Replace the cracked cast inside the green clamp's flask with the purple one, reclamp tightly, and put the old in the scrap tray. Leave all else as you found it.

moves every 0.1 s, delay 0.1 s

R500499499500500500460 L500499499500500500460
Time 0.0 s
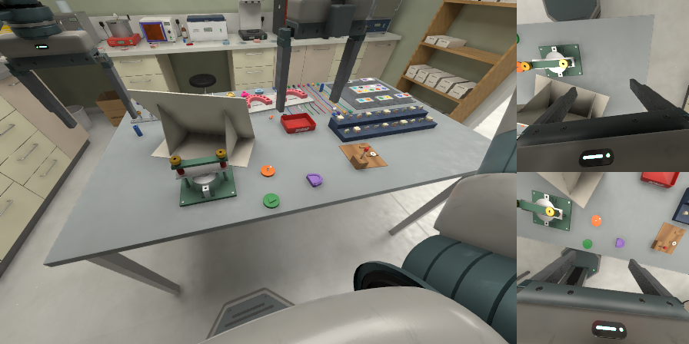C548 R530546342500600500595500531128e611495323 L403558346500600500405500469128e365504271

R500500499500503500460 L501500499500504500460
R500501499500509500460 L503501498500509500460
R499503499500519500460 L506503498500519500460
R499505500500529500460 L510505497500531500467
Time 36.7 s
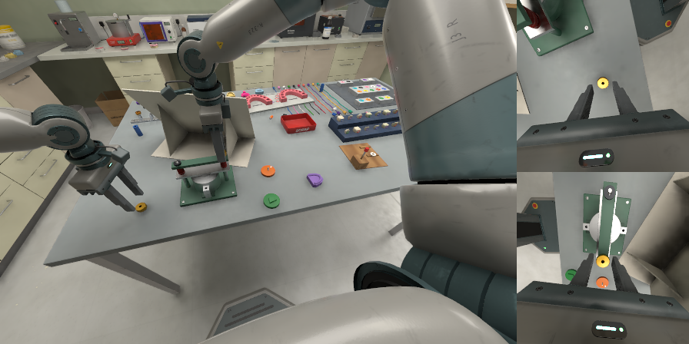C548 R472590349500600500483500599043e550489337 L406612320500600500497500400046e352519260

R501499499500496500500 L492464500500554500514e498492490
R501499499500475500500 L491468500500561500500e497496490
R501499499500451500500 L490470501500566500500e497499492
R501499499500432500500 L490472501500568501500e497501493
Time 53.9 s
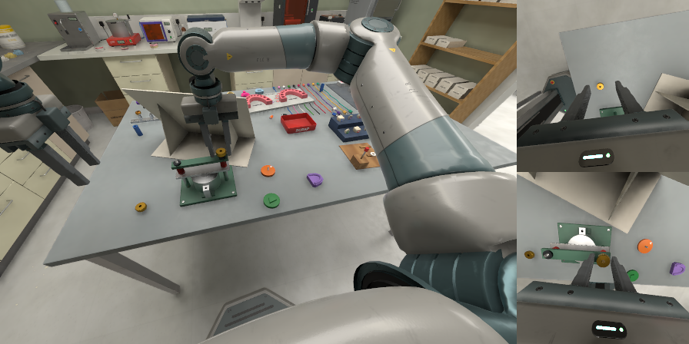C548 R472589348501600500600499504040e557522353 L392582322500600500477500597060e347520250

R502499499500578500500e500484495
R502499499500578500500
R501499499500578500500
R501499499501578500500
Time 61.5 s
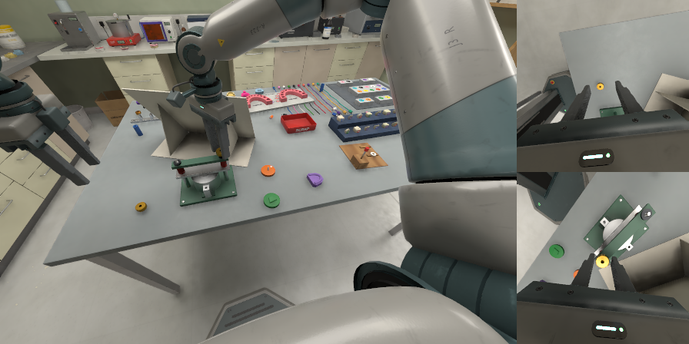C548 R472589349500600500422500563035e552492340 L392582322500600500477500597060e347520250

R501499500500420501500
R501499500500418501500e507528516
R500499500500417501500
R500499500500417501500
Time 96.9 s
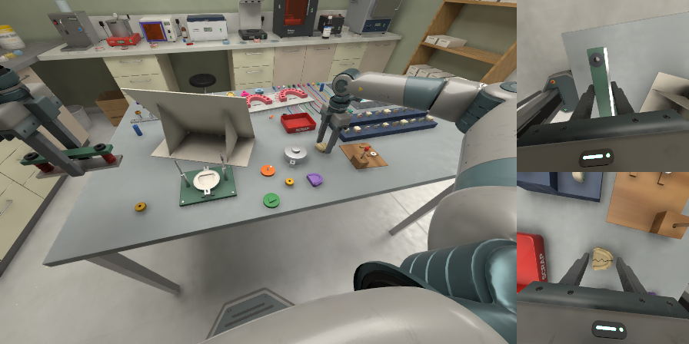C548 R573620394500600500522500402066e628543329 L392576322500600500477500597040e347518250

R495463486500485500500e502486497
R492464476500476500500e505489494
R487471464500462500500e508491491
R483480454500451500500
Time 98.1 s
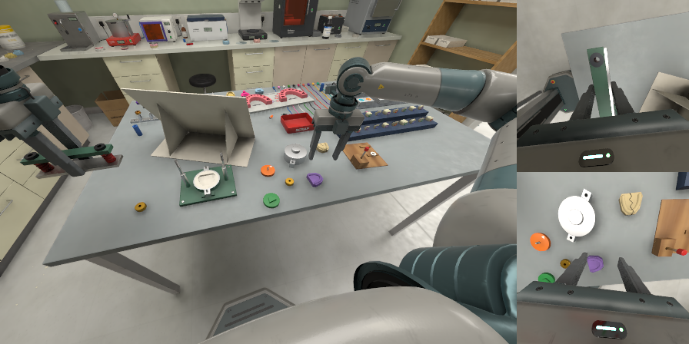C548 R558604358500600501600500505074e635538321 L392576322500600500477500597040e347518250

R494499483499483500500
hold
hold
R500500498
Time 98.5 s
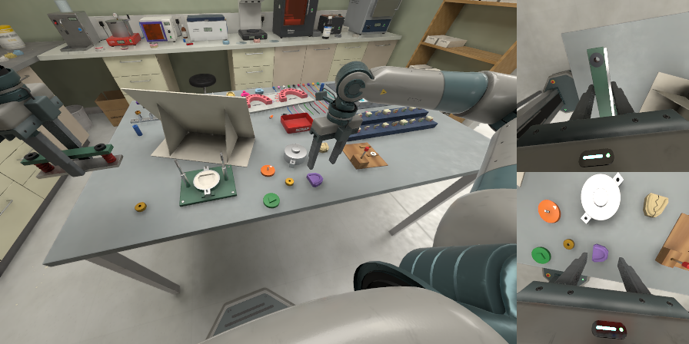C548 R555604351500600500595500530074e635538321 L392576322500600500477500597040e347518250

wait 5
R500499498
R499499498
hold
hold
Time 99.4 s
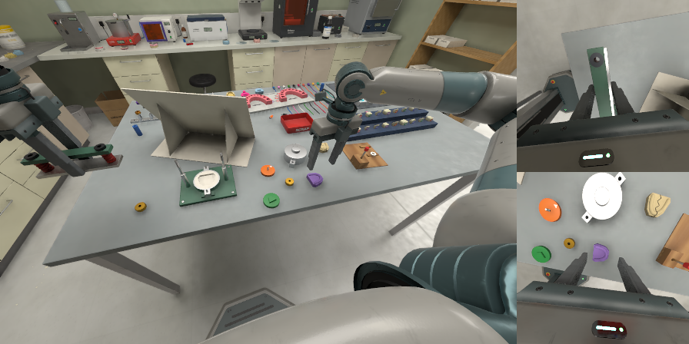C548 R555605351500600500595500531074e635539321 L392576322500600500477500597040e347518250

R500499499
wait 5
R500504498
R500510497
R499521495
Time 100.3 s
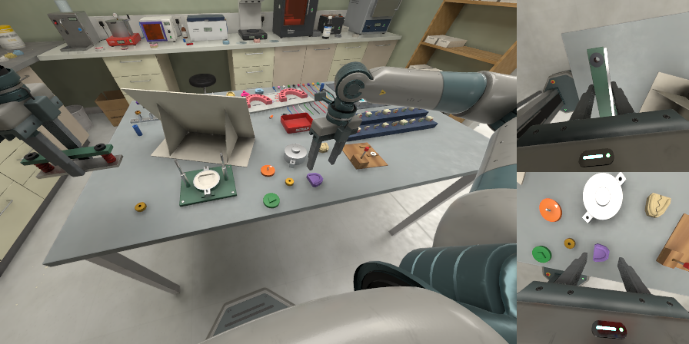C548 R555605351500600500595500531074e635539321 L392576322500600500477500597040e347518250

R499530494
R499535494e499511503
R500536495e498509503
R500529496e500508502
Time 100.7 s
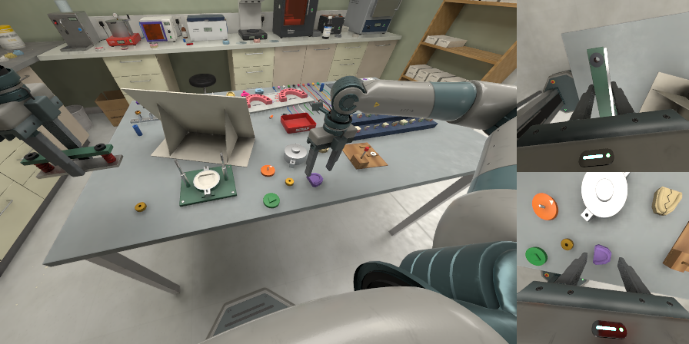C548 R554613350500600500595500531074e635542322 L392576322500600500477500597040e347518250

R500520498
R500510499
hold
hold
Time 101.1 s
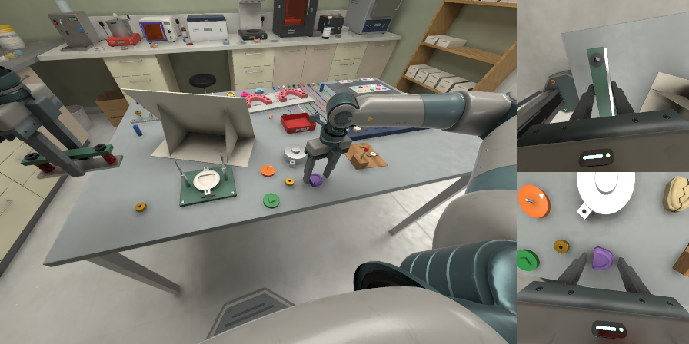C548 R554621349500600500595500531074e635544322 L392576322500600500477500597040e347518250

hold
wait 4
R500499498500500500464
hold
hold
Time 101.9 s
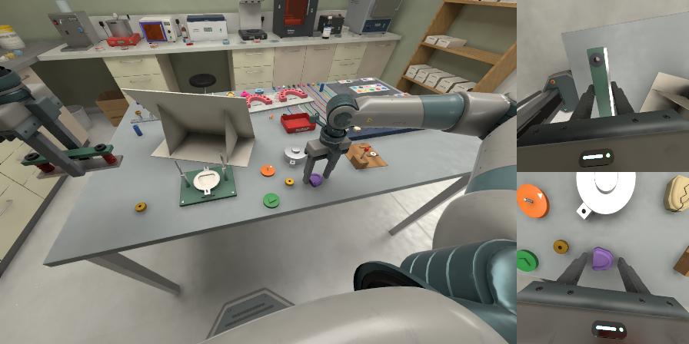C548 R554622349500600500595500531063e635544322 L392577322500600500477500597040e347518250

hold
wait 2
R501493499
R500486499
R497475499501502500500
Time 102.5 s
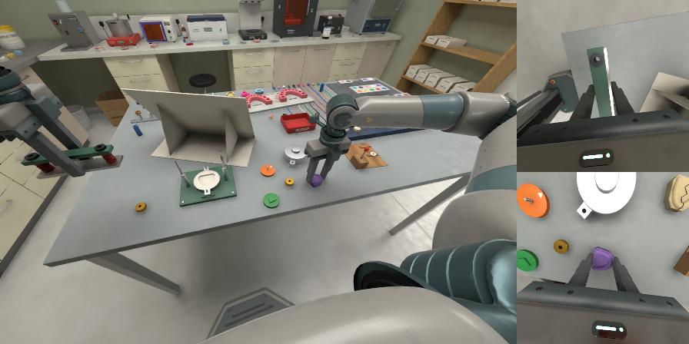C548 R554621349500600500595500531047e635544322 L392577322500600500477500597040e347518250

R493466498500504500500
R483459496500508500500
R472455494500513500500
R458457492500520500500e465472528
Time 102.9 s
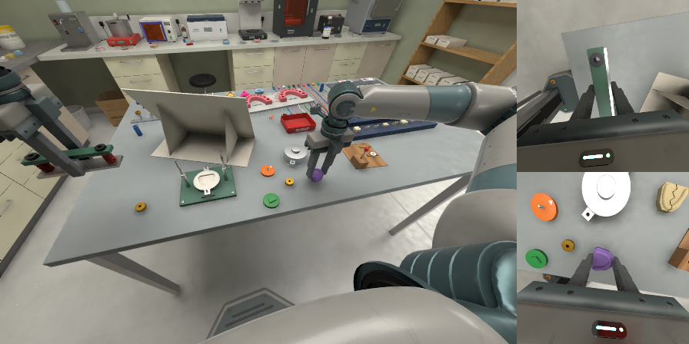C548 R552612349500600500596500527047e633541323 L392576322500600500477500597040e347518250

R448461490500525500500e455469533
R439465489500529500500e445468537
R435468487500531500500e440468536
R432470487500533501500e436468533
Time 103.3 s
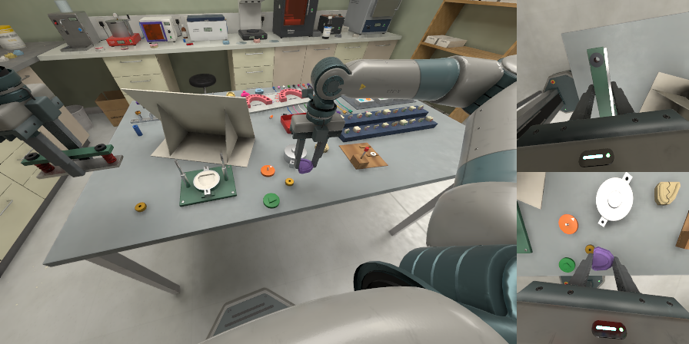C548 R538600347500600500600500503047e621532332 L392576322500600500477500597040e347518250

R431471487500534501500e433468529
R431471487500534501500e432468524
R431471487500533501500e430467519
R431472489500533501500
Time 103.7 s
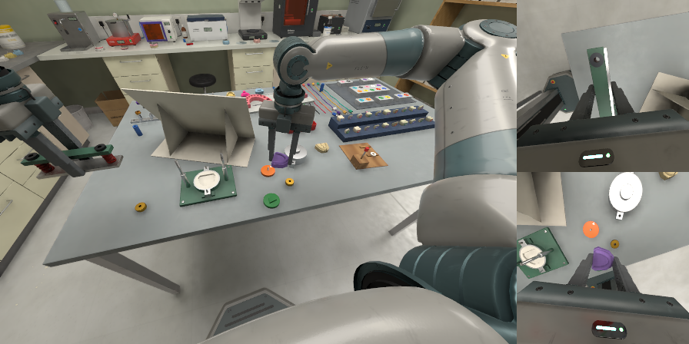C548 R516591343501600500595499467047e601521342 L392577322500600500477500597040e347518250

R430475491500534501500
R430480494500535501500
R429485498500535501500e427478504
R428491502501535501500
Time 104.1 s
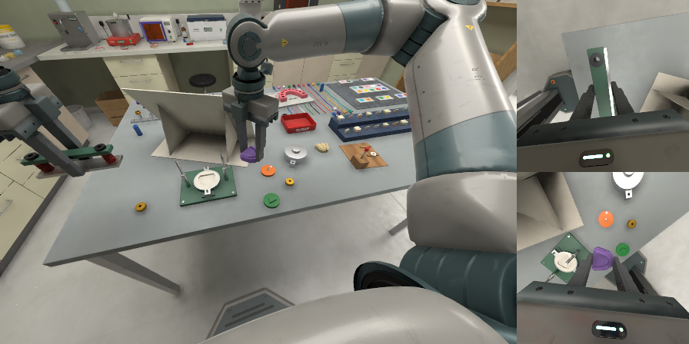C548 R494583341501600500576499435047e578511347 L392576322500600500477500597040e347518250

R428496505501535501500
R432503507501533501500
R440511507501530501500
R452524506501524501500
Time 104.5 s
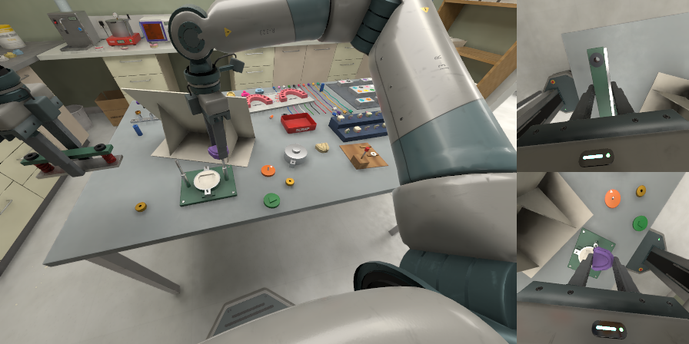C548 R471581342501600500547499412047e555506347 L392576322500600500477500597040e348518250

R464535505501518501500
R478545503500512501500e472522505
R489548502
R497544500
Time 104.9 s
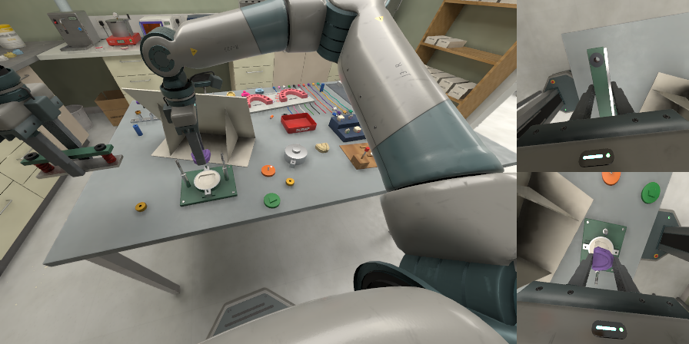C548 R457590344500600500525500403047e541510347 L392576322500600500477500597040e348518250

R500535499
R501522499
hold
hold
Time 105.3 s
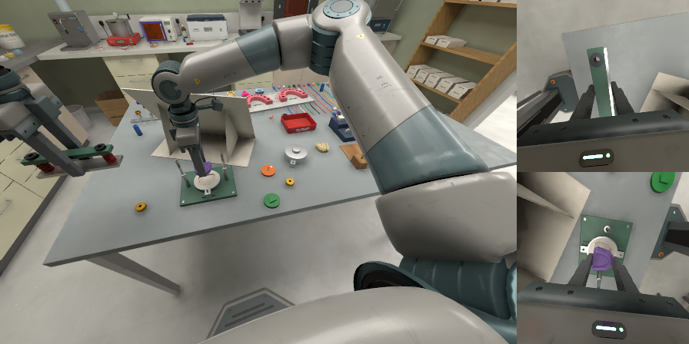C548 R456603344500600500523500403047e539516349 L392576322500600500477500597040e348518250

hold
hold
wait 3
R503498500
hold
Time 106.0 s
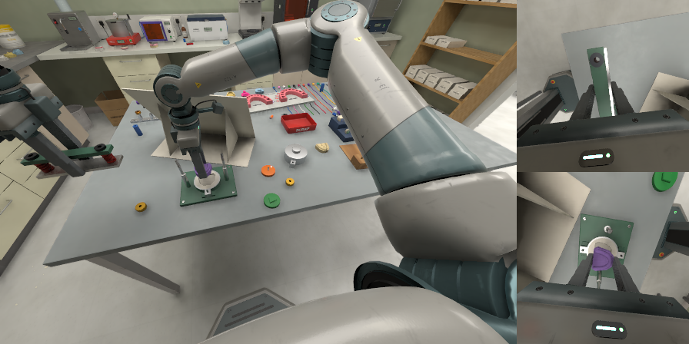C548 R456604344500600500523500403047e539517349 L392576322500600500477500597040e348518250

hold
hold
hold
R501502499
R501506499501500500500
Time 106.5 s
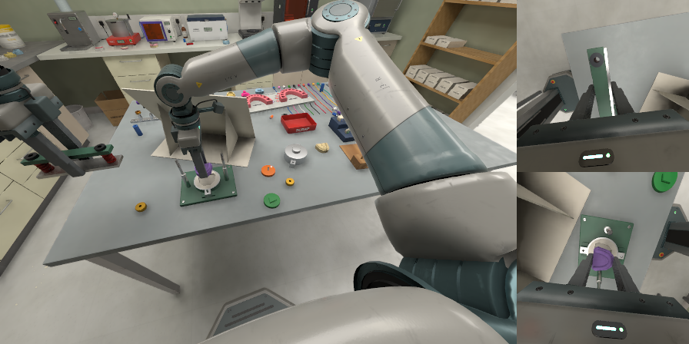C548 R456604345500600500523500403047e539517349 L392576322500600500477500597040e348518250

R502513499
R502518499
R502520499
R501519498
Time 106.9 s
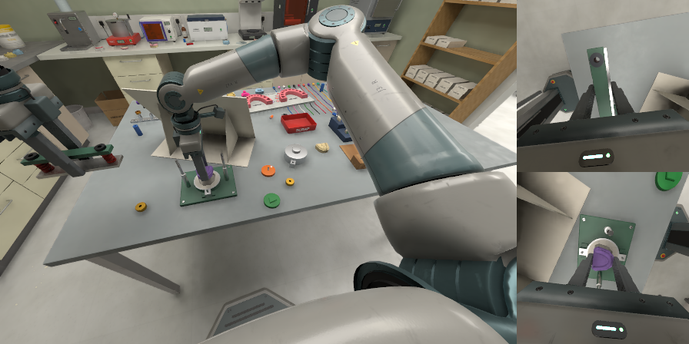C548 R456608345500600500523500403047e539519350 L392576322500600500477500597040e348518250

R501515499
R501511499
R502509499
R502507499
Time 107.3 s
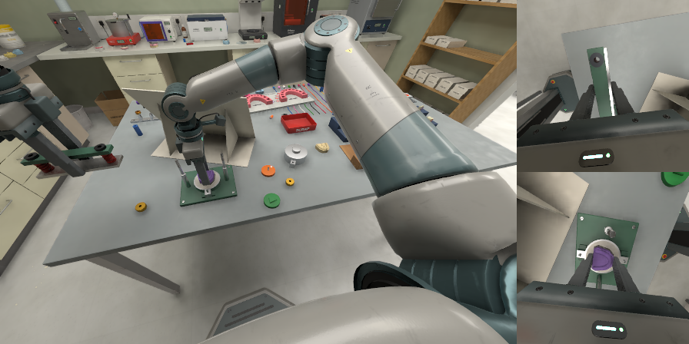C548 R456614345500600500523500403047e538522351 L392576322500600500477500597040e348518250

R501505499
R501503499
hold
hold
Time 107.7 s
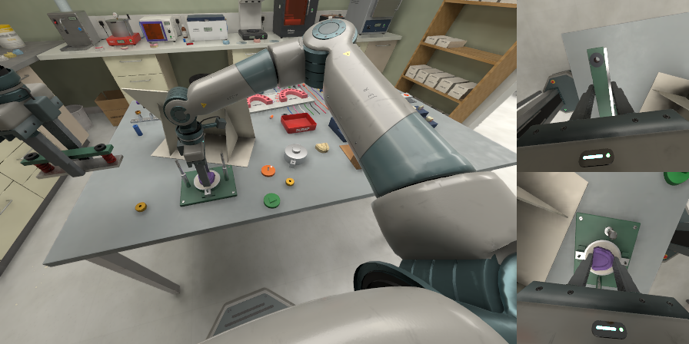C548 R456615345500600500523500403047e538524351 L392576322500600500477500597040e348518250

R501499499500500500519
R501498499
R501497499
R501495499
R502490499
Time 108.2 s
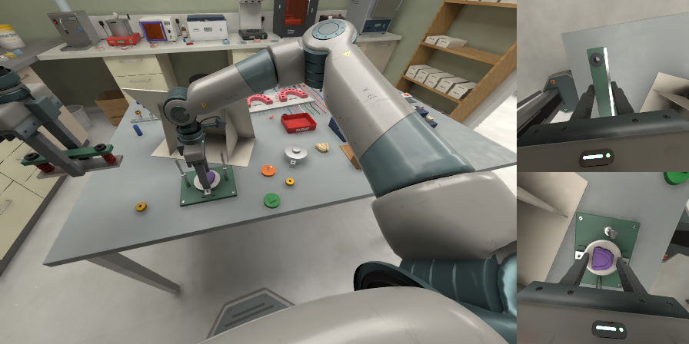C548 R456615344500600500523500403066e538524351 L392577322500600500477500597040e348518250

R502484499
R502473499
R502462499
R502449499e505473492
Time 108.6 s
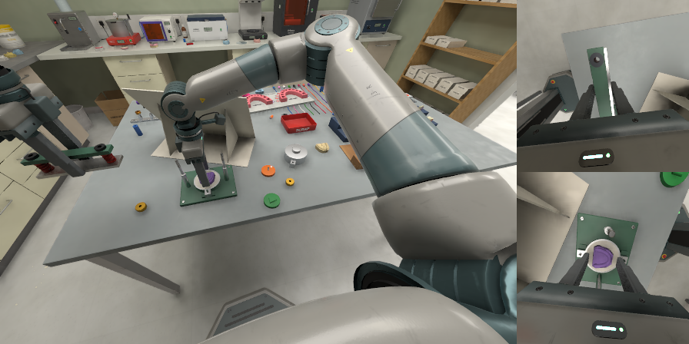C548 R456612344500600500523500403066e538521351 L392576322500600500477500597040e348518250

R504440498e507468490
R511440497500499500500e513469491
R520446496500499500540e521471492
R534458494500498500540
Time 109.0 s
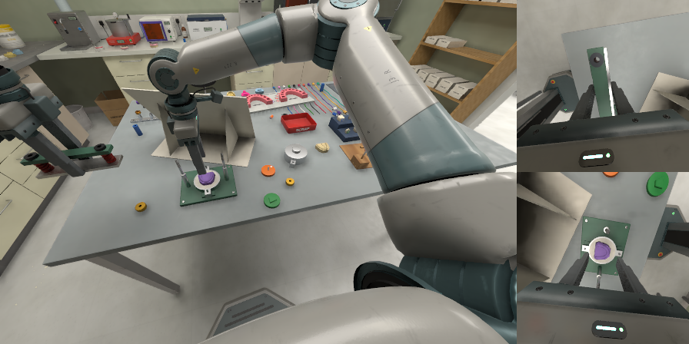C548 R457594344500600501523501403066e541512348 L392576322500600500477500597040e348518250

R546470493500497500530
R558482491500496500500
R567492491499496500500
R571499492499496500500
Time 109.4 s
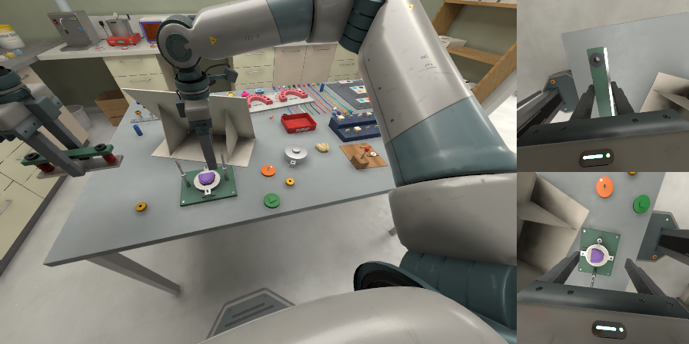C548 R469584343500600501526501403110e554505346 L392577322500600500477500597040e348518250

R573504495499496499500e568509497
R572509501500495499500e568512494
R571512507500495499500e567516492
R568516515500495499500e565521491
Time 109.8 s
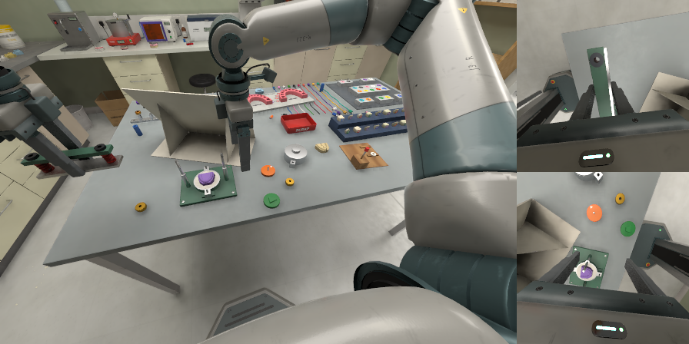C548 R491584341499600501530501405110e576507345 L392576322500600500477500597040e347518250

R565518523500496500500e561526490
R560520532500496500500e555526489
R557521540500496499500
R552521546500496499500
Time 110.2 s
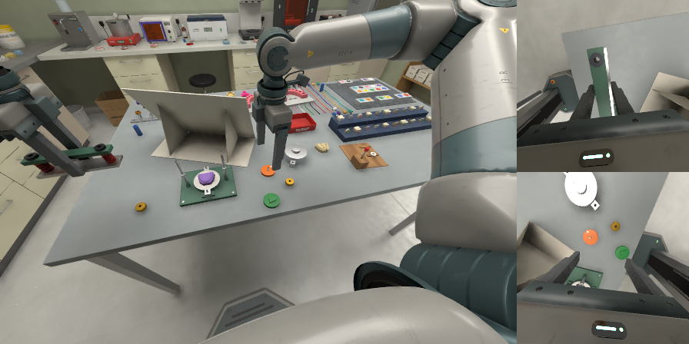C548 R511590348499600501535501406110e596514342 L392576322500600500477500597040e347518250

R548521551500496499500
R545521553500496500500
R542520553501496500500
R538518549501496500500e514515496
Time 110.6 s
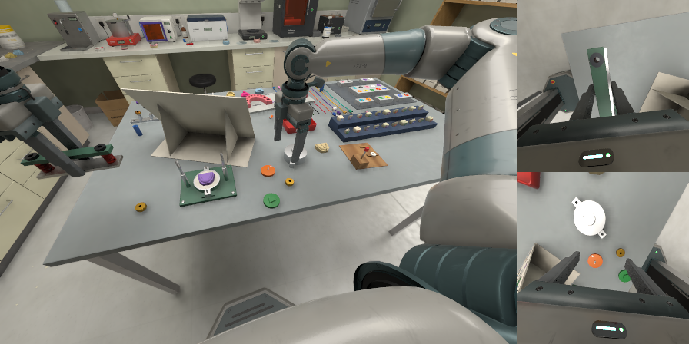C548 R527597363499600500540500408110e608523339 L392577322500600500477500597040e347518250

R533515542501496499500e509513498
R525511532e503508500
R518507523
R511503513
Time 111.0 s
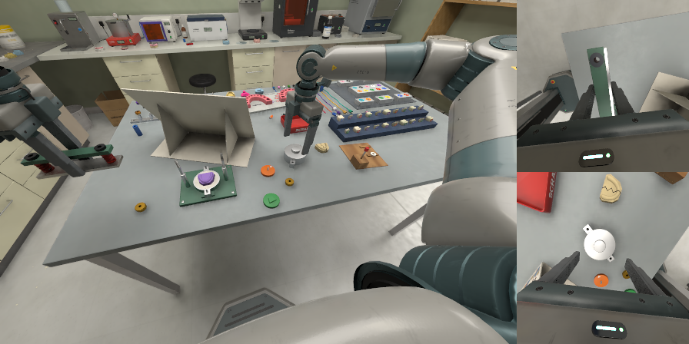C548 R537602377500600499543500410110e613527337 L392576322500600500477500597040e347518250

R505501506
hold
hold
hold
